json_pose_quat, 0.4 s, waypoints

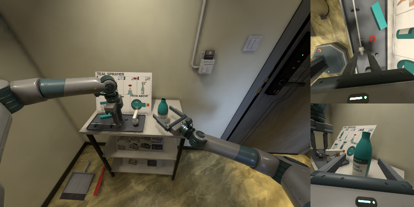R 657 -21 886, 77 64 1, 64 -77 0, 128. L 592 253 846, 0 0 -100, 100 -1 0, 40. Base. Head 3 35. Camera 143 5 1320, 81 4 -58, 5 -100 0
{"right": {"position": [0.657, -0.021, 0.886], "rotation": [0.244, -0.663, -0.240, -0.666], "gripper": 0.128}, "left": {"position": [0.592, 0.253, 0.846], "rotation": [0.001, 0.709, 0.705, -0.001], "gripper": 0.040}, "base": [0.000, 0.000, 0.000], "head": [0.049, 0.618]}

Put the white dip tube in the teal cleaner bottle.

{"right": {"position": [0.677, -0.003, 0.886], "rotation": [0.238, -0.665, -0.240, -0.666]}, "left": {"position": [0.592, 0.253, 0.830], "rotation": [0.003, 0.709, 0.705, 0.000]}, "base": [0.000, 0.000, -0.001]}
